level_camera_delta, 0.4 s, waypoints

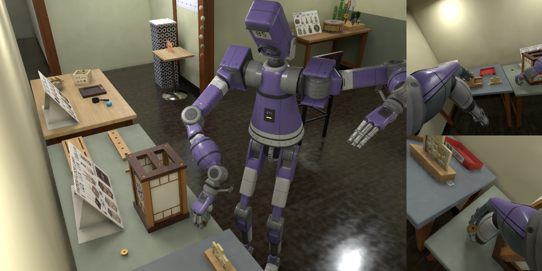R -16 1040 1032, 0 100 0, -72 0 -69, 19, tips 14 29 125, 24 63 126, 6 62 125, -10 40 61. L 526 605 992, -42 91 5, 64 26 72, 96, tips 15 12 123, 21 -106 124, 4 -106 125, -13 -107 122. Base. Camera 1095, -1 51 86, 100 2 0

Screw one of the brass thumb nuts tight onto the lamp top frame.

R499493500500498500485t503517495i498490497m500493498r500501497 L500500500
